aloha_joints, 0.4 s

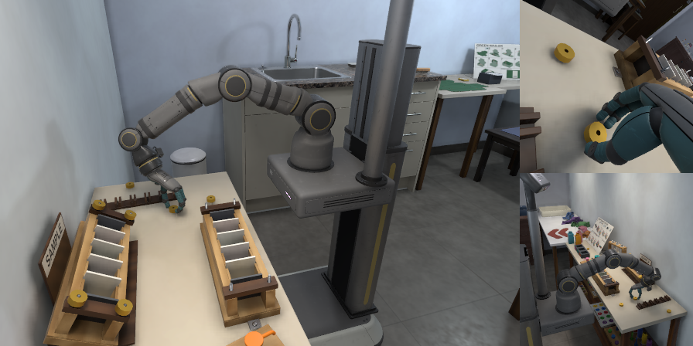R joints 5 60 3 63 22 86 -145, 499 34 19, 1 0 -100, -70 72 0, 28, tips 13 20 105, 20 60 105, 5 60 105. Torso joints 506. Base. Camera 505 902 540, -26 -86 -44, -96 29 1
[0.090, 1.050, 0.045, 1.098, 0.383, 1.497, -2.529, 0.35, 0.013, 0.020, 0.105, 0.020, 0.060, 0.105, 0.005, 0.060, 0.105, 0.506, 0.000, 0.000, 0.000]

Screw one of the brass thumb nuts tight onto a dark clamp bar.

[0.092, 1.061, 0.046, 1.094, 0.382, 1.490, -2.532, 0.08, 0.013, 0.023, 0.105, 0.020, 0.056, 0.105, 0.005, 0.056, 0.105, 0.506, 0.000, 0.000, 0.000]
